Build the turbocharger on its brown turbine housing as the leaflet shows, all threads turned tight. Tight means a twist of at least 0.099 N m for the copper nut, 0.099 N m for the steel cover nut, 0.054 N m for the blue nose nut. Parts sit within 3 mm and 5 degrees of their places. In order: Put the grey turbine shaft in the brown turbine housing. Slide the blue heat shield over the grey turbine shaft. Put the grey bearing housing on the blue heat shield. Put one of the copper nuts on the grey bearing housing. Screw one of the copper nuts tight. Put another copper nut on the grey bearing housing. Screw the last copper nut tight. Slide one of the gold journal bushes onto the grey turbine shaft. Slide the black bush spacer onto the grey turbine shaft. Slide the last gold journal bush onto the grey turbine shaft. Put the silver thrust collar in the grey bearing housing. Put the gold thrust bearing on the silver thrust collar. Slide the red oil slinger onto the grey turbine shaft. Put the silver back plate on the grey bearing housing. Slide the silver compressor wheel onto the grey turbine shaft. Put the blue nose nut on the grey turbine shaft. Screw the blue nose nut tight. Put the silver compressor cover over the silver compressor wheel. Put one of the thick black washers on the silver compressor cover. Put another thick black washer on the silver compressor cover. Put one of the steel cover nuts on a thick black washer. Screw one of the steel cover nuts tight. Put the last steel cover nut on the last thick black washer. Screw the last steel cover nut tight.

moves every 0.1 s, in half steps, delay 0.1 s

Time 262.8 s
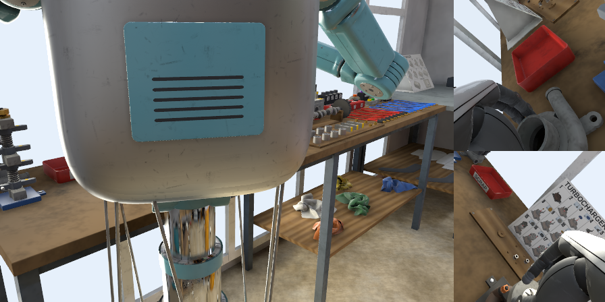C518 R510551517500600500417500555010t515529625i515564625m506543574e586520462 L334589492500600500440500420045t516483624i524423625m507423625e354505426

L500486500
L500468500t503462488i498521495m500519494
L500442500500500500500
L500422500
L500394502e470434461
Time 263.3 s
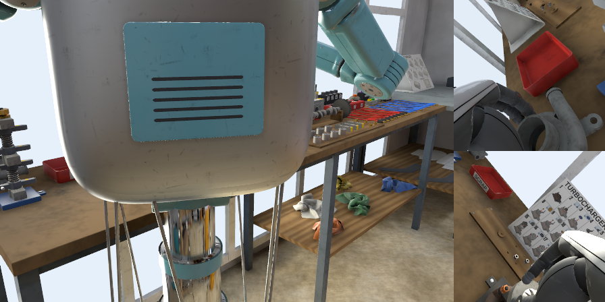C518 R510551517500600500417500555010t515529625i515564625m506543574e586520462 L334579492499600500440500420042t515482624i525425625m506425625e349498420

L500376500500498500500e470430461
L500366500e478436458
L506368499500498498500e486448462
L528374502500498498500e490456463
L556392504e493466464
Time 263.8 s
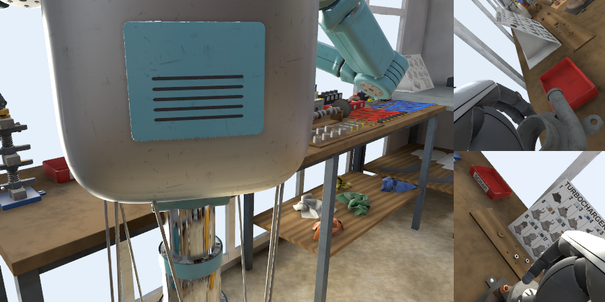C518 R510551517500600500417500555010t515529625i515564625m506543574e586520462 L335548492499600500441500419042t515482624i525425625m506425625e344484411

L591428505500498500500t505461486i497520495e494474470
L617466507
L631488508498498498500
L633494508
L633498508500498498500
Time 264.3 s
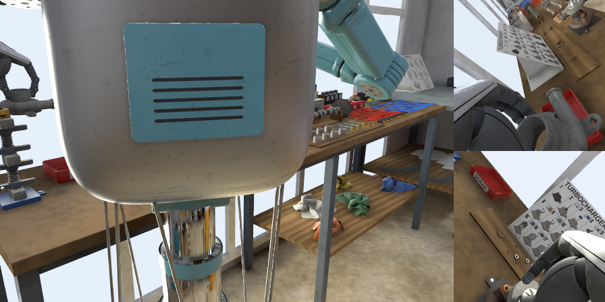C518 R510551517500600500417500555010t515529625i515564625m506543574e586521462 L362535493499600499443499418042t516482624i525425625m506425625e343478405

L634502506
L632516506500498498500
L623532506
L603550506500498498500
L583560506
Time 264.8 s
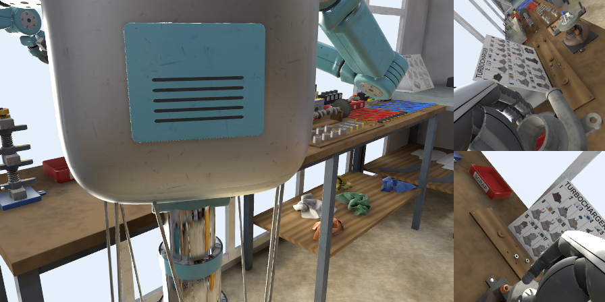C518 R510551517500600500417500555010t515529625i515564625m506543574e586521462 L397541495499600500444499417042t516482624i525425625m506425625e344482414

L557550502e512522537
L535530501e509512524
L514512501e504504511
hold
hold
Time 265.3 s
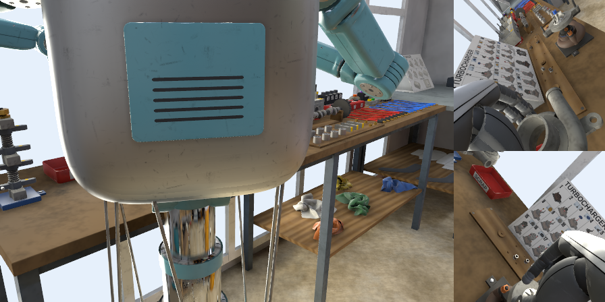C518 R510551517500600500417500555010t515529625i515564625m506543574e586521462 L407551496500600500444500417042t516482624i525425625m506425625e347487423

hold
B500499500
B501495503
B501487509
B502478515
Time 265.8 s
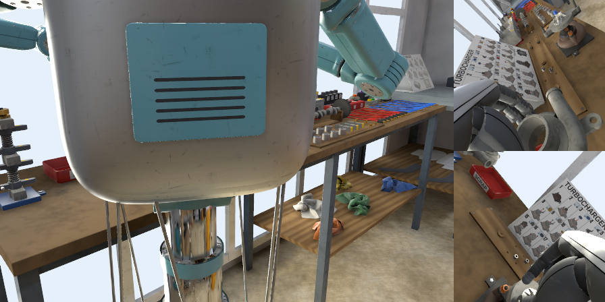C518 R510551518500600500416500555010t515529625i515564625m506543574e586521463 L408551496500600500445500417042t516482624i525425625m506425625e348487423

B503469520
B505462526
B506455531
B506448535
B507442539
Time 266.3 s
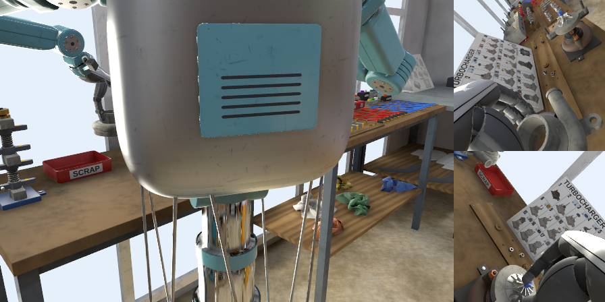C518 R520551529500600500411500545010t515529625i515564625m506543574e602521483 L420551496500600500454500411042t516482624i525425625m506425625e369487416

B508438542
B508436544
B509434546
B509433546
B509433546
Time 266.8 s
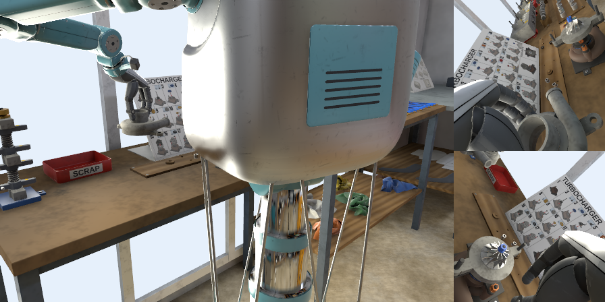C518 R531551546500600500405500531010t515529625i515564625m506543574e617521510 L438551498500600500469500405042t516482624i525425625m506425625e396487412

B509434545
B508437543
B507441540
B507446537
B506452533
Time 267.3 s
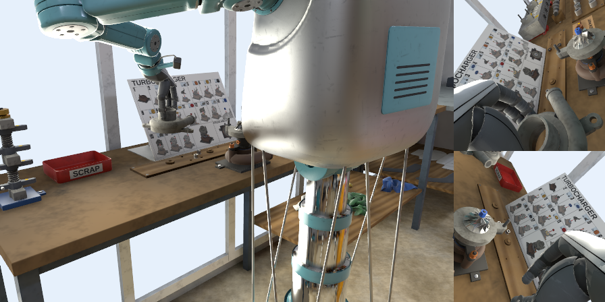C518 R540551566500600500401500515010t515529625i515564625m506543574e631521545 L456551503500600500485500401042t516482624i525425625m506425625e429487411

B505459528
Lt504462487i496522495 B504467523
B503475517
B502483511
B501492505
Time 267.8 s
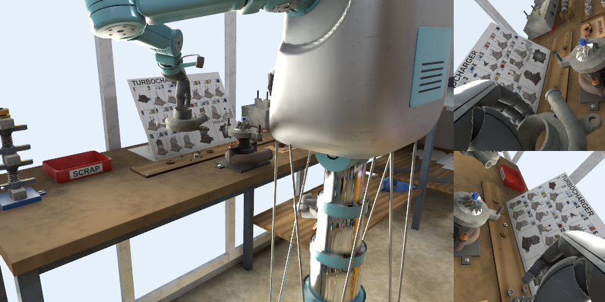C518 R544551578500600500400500505010t515529625i515564625m506543574e636521568 L466551508500600500494500400042t516482624i523424626m506425625e449487414

hold
hold
L509496504500504500500 B500500500
L523494515500510500500
L547490530500518500500
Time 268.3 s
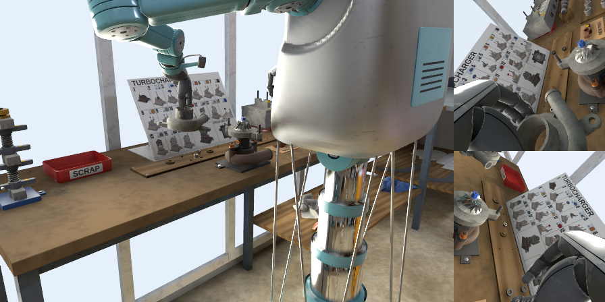C518 R544551578500600500400500505010t515529625i515564625m506543574e636521570 L468550509500600500491500400042t516482624i523424626m506425625e451488416

L563488542500526500500t502462487
L581486552500534498500
L593484561500538498500
L601484565500540500500e500504602
L599482564502542500500e508500606
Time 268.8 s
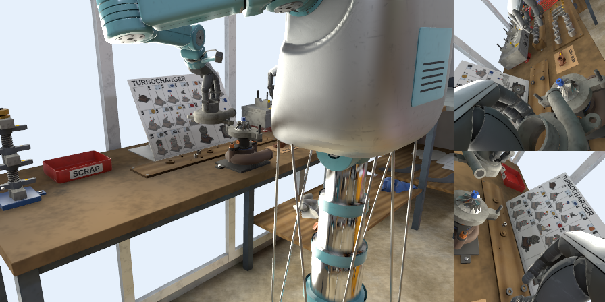C518 R544551579500600500400500505010t515529625i515564625m506543574e636521570 L487548522500600500465500407042t516482624i523424626m506425625e449490431

L592484559500540500500e515500601
L583486553500534498500e521502591
L563492540500524498500e520502568
L539500527502516498500
L518510512
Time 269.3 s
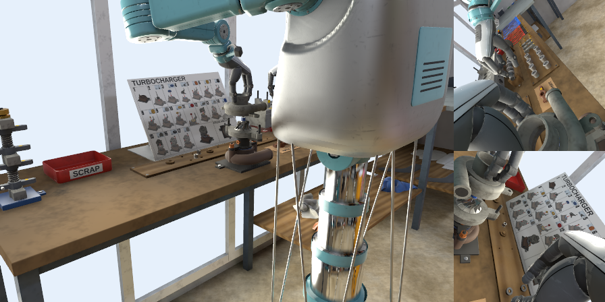C518 R544551579500600500400500505010t515529625i515564625m506543574e636520570 L508545536500600500438500422042t516482624i523424626m506425625e453490456

L505514503500502500500
L502510498
hold
L500498500
hold
